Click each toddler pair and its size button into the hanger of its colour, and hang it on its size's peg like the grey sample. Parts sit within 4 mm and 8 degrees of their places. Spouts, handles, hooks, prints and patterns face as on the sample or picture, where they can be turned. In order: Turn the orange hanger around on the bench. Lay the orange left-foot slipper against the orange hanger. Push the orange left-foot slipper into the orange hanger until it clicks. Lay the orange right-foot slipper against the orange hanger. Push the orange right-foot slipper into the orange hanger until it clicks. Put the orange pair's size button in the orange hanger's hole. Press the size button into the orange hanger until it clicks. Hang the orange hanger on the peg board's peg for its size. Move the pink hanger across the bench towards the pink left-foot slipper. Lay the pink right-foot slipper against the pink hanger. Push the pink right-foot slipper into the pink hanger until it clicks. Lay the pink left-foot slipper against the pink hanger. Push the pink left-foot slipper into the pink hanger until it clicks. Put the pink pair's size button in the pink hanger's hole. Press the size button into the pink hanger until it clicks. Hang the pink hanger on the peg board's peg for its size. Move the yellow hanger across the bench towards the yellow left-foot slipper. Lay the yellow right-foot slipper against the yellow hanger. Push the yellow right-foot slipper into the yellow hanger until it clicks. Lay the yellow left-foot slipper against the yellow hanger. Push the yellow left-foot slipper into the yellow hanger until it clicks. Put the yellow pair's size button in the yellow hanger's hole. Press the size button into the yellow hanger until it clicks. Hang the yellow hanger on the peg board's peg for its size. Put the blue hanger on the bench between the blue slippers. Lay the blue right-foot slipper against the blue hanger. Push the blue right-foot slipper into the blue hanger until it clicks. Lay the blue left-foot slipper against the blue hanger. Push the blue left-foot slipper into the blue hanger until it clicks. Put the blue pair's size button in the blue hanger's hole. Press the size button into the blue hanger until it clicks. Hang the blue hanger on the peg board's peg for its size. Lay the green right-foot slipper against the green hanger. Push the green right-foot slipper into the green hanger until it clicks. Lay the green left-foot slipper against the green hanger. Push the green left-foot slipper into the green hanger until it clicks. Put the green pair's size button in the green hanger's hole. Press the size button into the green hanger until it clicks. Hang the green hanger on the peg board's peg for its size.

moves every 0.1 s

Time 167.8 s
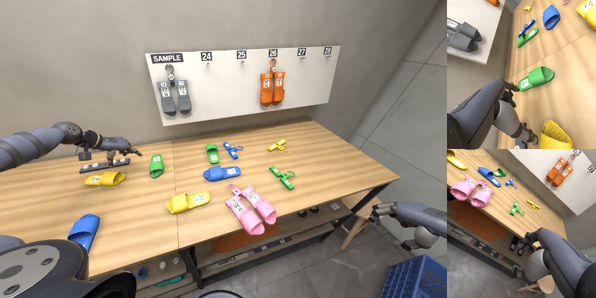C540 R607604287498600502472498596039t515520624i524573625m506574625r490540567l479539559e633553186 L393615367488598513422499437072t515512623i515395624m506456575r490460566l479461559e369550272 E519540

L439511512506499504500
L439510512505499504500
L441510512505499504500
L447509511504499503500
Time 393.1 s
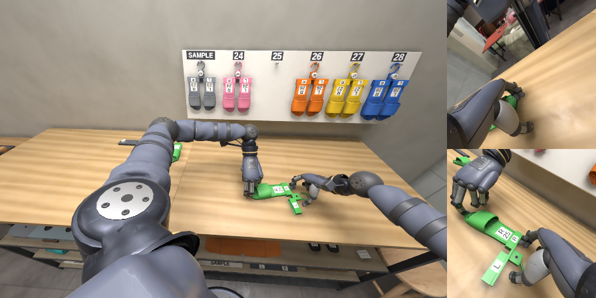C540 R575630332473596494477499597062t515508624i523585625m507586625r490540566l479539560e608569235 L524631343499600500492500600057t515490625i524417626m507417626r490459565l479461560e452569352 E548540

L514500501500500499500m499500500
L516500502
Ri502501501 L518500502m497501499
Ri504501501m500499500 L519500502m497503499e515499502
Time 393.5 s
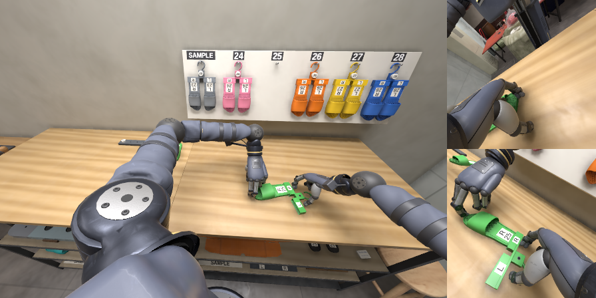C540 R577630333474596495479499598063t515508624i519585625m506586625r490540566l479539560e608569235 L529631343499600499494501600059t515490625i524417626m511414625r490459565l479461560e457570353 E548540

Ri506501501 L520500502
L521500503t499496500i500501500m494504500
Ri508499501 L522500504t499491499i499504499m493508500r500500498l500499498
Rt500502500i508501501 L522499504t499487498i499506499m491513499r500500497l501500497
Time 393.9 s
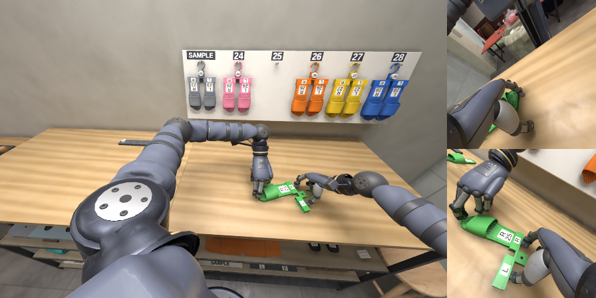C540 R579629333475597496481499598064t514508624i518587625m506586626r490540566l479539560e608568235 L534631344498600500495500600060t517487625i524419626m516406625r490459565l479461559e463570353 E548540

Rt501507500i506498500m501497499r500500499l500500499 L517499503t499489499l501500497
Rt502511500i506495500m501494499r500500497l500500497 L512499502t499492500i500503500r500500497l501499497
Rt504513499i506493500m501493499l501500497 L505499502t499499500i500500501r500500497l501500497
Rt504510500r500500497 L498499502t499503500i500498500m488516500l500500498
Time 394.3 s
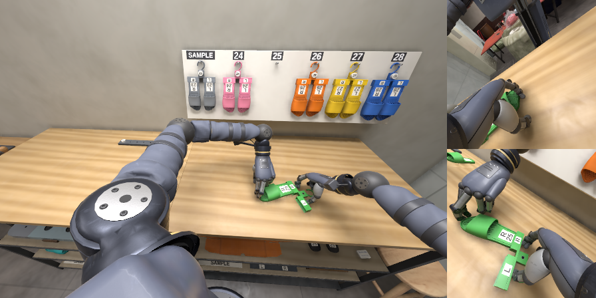C540 R579630333475597496481499598055t512516624i516588625m505584625r490540564l479539557e608568234 L535631344498600499496500600047t515477624i523423625m518406625r490459561l479460555e464570353 E548540

Rt504503500i507493501m501496500r500500497l501501498 L493499501t500506500i500497500m489515500r500500497l500500498
Rt502496500m501499500l500500498 L491499501t500511501i501494500m492510500r500500503l500500503
R488502498t501494500i506498500m501501500r500500497l500500498 L490500501m493511500
Rt500490500i505501500m501504500r500501504l500499504 L489500500i500497500m494510499
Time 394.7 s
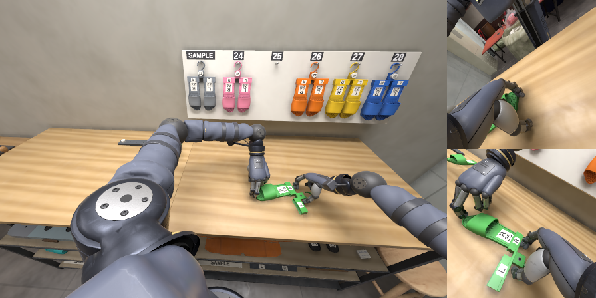C540 R577630333474596495480499598050t515518624i519583625m506581625r490540561l479540555e608568235 L530631343499600500495500600055t515485624i524419625m513412625r490460561l479461556e457569353 E548540

Ri505503500 L487500500m494510499r500500502l500500502
Ri505503500 L486500500t500501500m495508499r500500502l500500502
Rr500500502 L485500499m495504500
Ri504501500 L486500499m496502500r500500502
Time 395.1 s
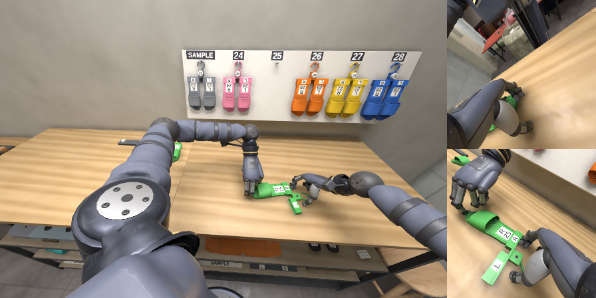C540 R575630332473596494477500597061t515509624i524586625m506585625r490541565l479539559e608569235 L523631343500600500492500600054t515489624i524417625m505423624r490459565l479461559e451568352 E548540

Ri501500500m500500501 L491500499m499497501l500500501
Ri499500500 Lt501501500m502495501
Rm500501501
Ri499499500 Lm502497500
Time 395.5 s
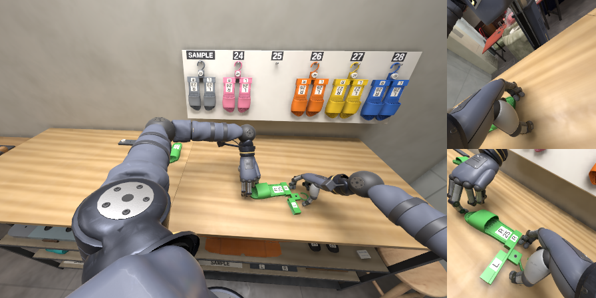C540 R575630332473596494477500597062t515509624i524586625m507585625r490540566l479539559e608569235 L521631343500600500492500600056t515489624i524417625m505419625r490460566l479461560e448568351 E548540

R501499500 L500498500t500503500i500496500m501494500
R502493500 L500491500t500504500m501493500
R504484501 L500481501m500496500e498491501
R505474502 L498469501500498500500e496486501
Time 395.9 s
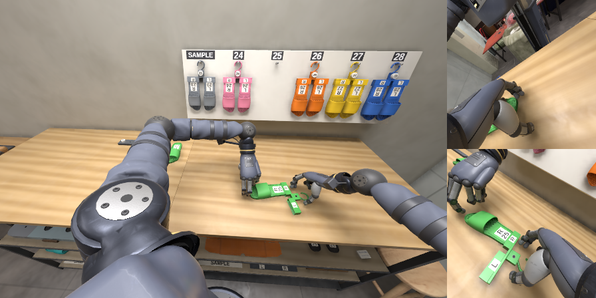C540 R576627332473596494477500597062t515509624i524585625m507586626r490540566l479539559e608567235 L521626343500600500492500600065t515493624i524414625m507413625r490460566l479461560e448566351 E548540

R506469501 L494463503500496500500
R505473501 L478468515501490500500
R504481501 L462478528501484500500
R501490501 L452486535501479500500
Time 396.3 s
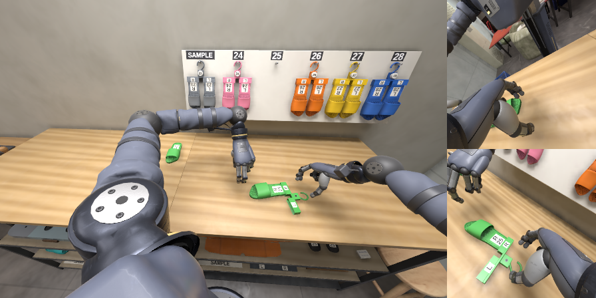C540 R578616333473596494477500597062t515509624i524585625m507586626r490540566l479539559e609562235 L514614348500600501481499598065t515493624i524413625m506413625r490460566l479461560e436561349 E548540

L450489536501476500500
L450490536502475500500
L450491536502474500500
L450493536502473499500
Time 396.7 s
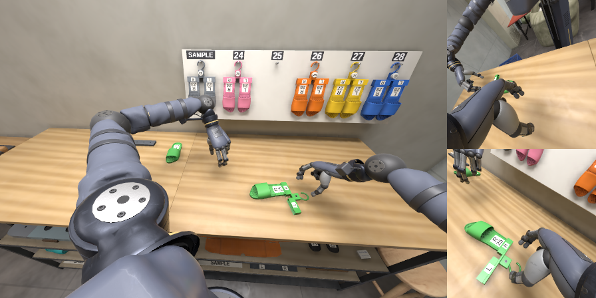C540 R578615333473596494477500597062t515509624i524585625m507586626r490540566l479539559e609561234 L490609365500600503443497582065t515493624i524413625m506413625r490460566l479461560e418556339 E548540

L450496536502472499500
R500500500 L450501537502472499500
L451506537503472499500
L451511536503473499500e484498484
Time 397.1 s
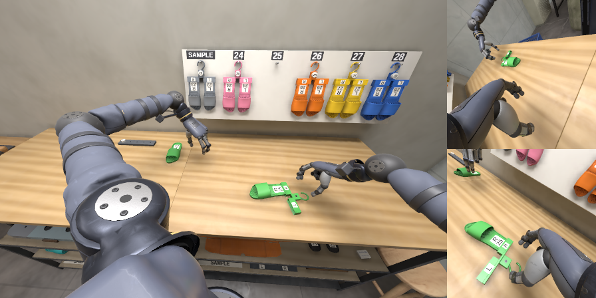C540 R578615333473596494477500597062t515509624i524585625m507586626r490540566l479539559e609562234 L468609382500600506414497551065t515493624i524413625m506413625r490460566l479461560e407553329 E548540

L451513535502474498500e488501488
L451513535502475498500
L453513535502478498500
L458512530502482499500
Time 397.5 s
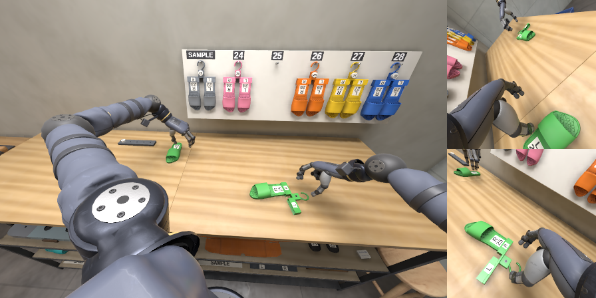C540 R578615333473596494477500597062t515509624i524585625m507586626r490540566l479539559e609561234 L447615397501600509401499516065t515493624i524413625m506413625r490460566l479461560e404553326 E548540

L466509525502486500500
L475507519501491500500
L483505513501495500500
L492502506501497500500
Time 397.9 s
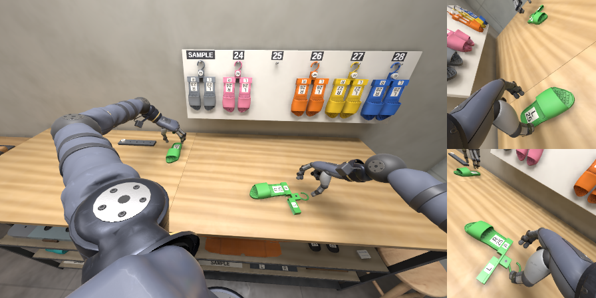C540 R578615333473596494477500597062t515509624i524585625m507586626r490540566l479539559e609561234 L435618406500599510400500500065t515493624i524413625m506413625r490460566l479461560e406554329 E548540

hold
hold
hold
L500509501
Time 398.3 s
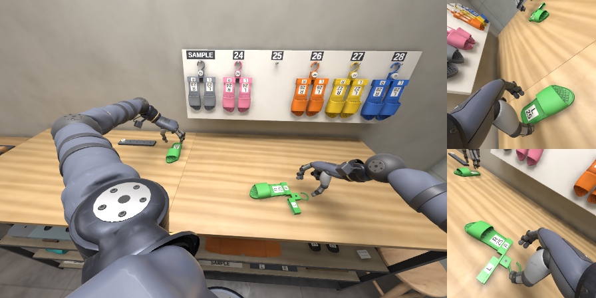C540 R578615333473596494477500597062t515509624i524585625m507586626r490540566l479539559e609561234 L435618407500599511400500499065t515493624i524413625m506413625r490460566l479461560e406554329 E548540

L500519501
L501524501
L500523502
L500518501
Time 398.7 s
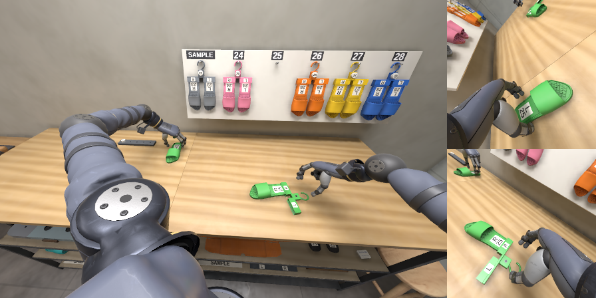C540 R578615333473596494477500597062t515509624i524585625m507586626r490540566l479539559e609561234 L435627407500599510400500499065t515493624i524413625m506413625r490460566l479461560e409555331 E548540

L500512500
L500506500
hold
hold
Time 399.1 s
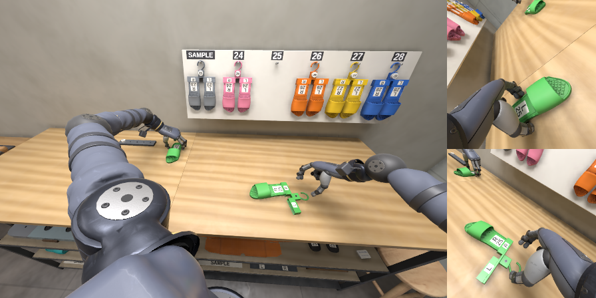C540 R578615333473596494477500597062t515509624i524585625m507586626r490540566l479539559e609561235 L435630408500599511400500499065t515493624i524413625m506413625r490460566l479461560e410556333 E548540

hold
Rt500509500i500491500m500491499 Lt500495500i500505500m500505500
Rt500513500i500487500m500488499
Rt500512500i500487500m500488500 Lt500495500i500505500m500505500
Rt500501500i499500500m500499500 Lt500496500i500505500m500505500
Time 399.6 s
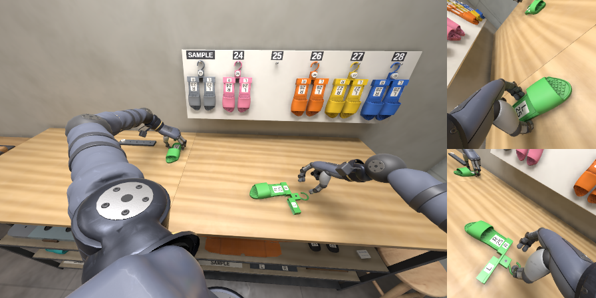C540 R578615333473596494477500597037t515521624i524572625m507574625r490540566l479539559e609561235 L435630408500599511400500499056t515488625i524416625m506418625r490460566l479461560e410556333 E548540

Rt500504500i499499500m500498500r500500499l500500499 Lt500496500i500505500m500505500
Rt500502500i500497500m500496500r500499500l500500501 Li500505500m500505500
Rt500503500i500496500r500500501 Lt499501500i500505500m500499500
Ri501500500m500499500r500500501l500500501 Li500505500m500499500
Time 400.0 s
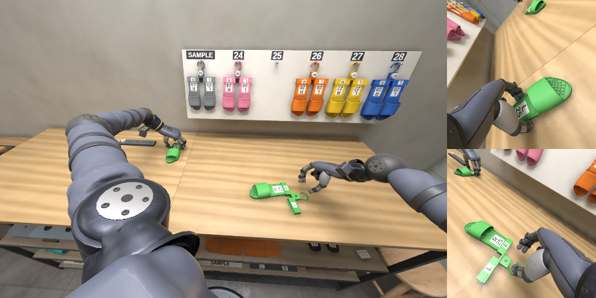C540 R578615333473596494477500597033t515522624i524571625m506570625r490540566l479539560e609561235 L435630408500599511400500499054t515488625i524419625m506420626r490460566l479461560e410556333 E548540

Rt500507499i500498500m500498499r500500499l500500499 Li500501500
Rt500501500i500499500m500499500r500500499l500500499 Lt500494499i500501500m500504499l500500499
Rt500504499i499497499m500496499r500500499 Lt501489499i500504500m500506499r500500497l500500497
Rt500500501i500499500m500500501 Lt501486499i499507500m500508499l501500497
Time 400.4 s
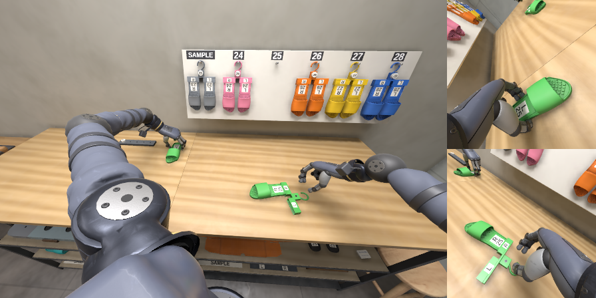C540 R578615333473596494477500597029t515526624i524569625m506569625r490540565l478539559e609561235 L435630408500599511400500499052t515487624i524419625m506421625r491460565l478461559e410556333 E548540

R500501495t500505500i500498500m500498500r500500499l501500499 L500496499
R500504487t500500501i500501500m499500500r500500501l501500500 L500488499t500488499i499509499m500508498r499500497l501499497
R500507478500499500500t500497500i500501500m500501500 L500477497500501500500i500508499m500508498
R500510471l500500501e514498476 L502465495500502500500t500488498r500500497
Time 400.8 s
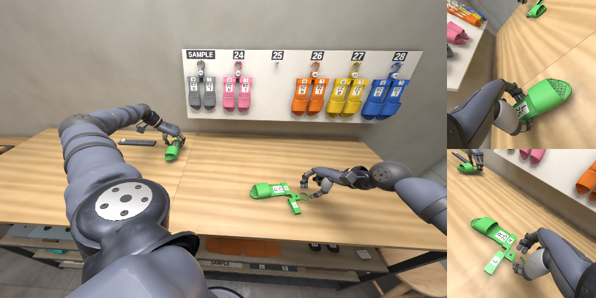C540 R578617328474596494476500597027t515527624i524569625m506568625r490540566l479539559e612562229 L435625407500599510400500500047t515485624i523422625m506423625r490460561l479460555e408555330 E548540

R500509471e513499476 L512464488500505500500i500506499m500506499r500499497l500500498
R500507477500499500500e509502482 L528473477499509500500
R499505486e505500490 L541483468499512500500r500499497l500500498
Re502500496 L547489465499514500500
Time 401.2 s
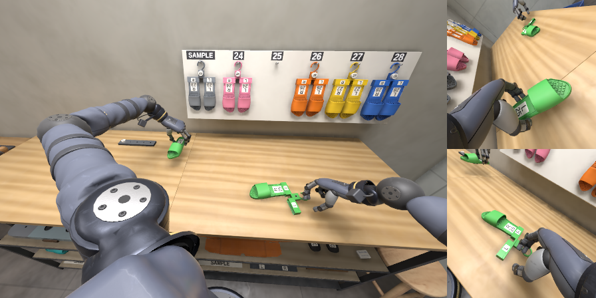C540 R578620318474596494475500597031t515524624i524569625m506569625r490540566l479539560e616562222 L448613396501600510401500515044t515483624i524424625m506424625r490459558l479460553e403552325 E548540

R500500499 L548492464499516500500
L548493464499518500500t501487499i499507500m500508499r500499499l500499499
L549493463499519500500
L549493463498519500500
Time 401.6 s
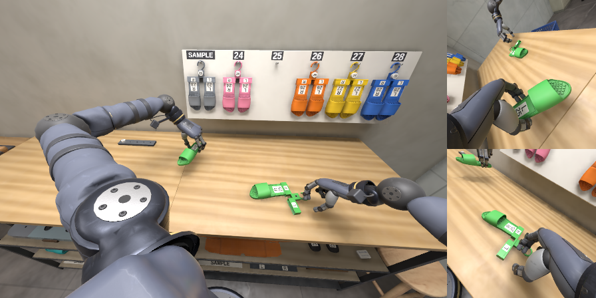C540 R578620318474596493475500597031t515524624i524569625m506569625r490540566l479539560e616562221 L466610382503600509407499537043t515483624i523425626m507425625r490458557l478459551e403551325 E548540

L548493463498519500500
L548493464499520500500
L548495464499521499500
L548499463499521499500
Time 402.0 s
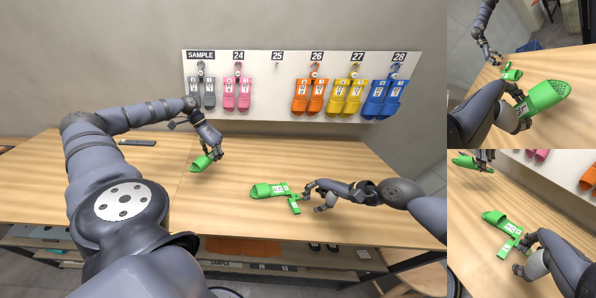C540 R578620318474596493475500597031t515524624i524569625m506569625r490540566l479539560e616562221 L488607366505600506423500563041t515482625i523425626m507426625r490458557l478459551e409553331 E548540

L549502463500521499500
L549506463500521499500
L548508464499520499500e536509526
L548509464499519499500e541507525
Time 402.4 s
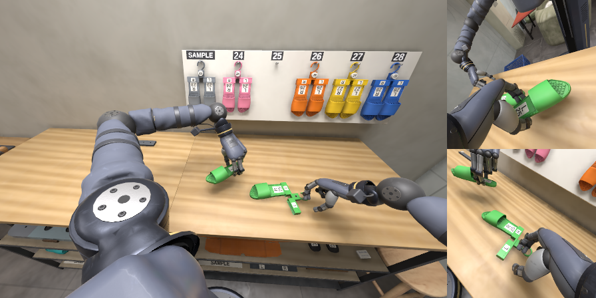C540 R578620318474596493475500597031t515524624i524569625m506569625r490540566l479539560e616562221 L511610348507600504449501586041t515482625i523425626m507426625r490458557l478459551e423558342 E548540

L548509464500519499500
L547510463501518499500
L547510464500517499500
L547509465500516499500
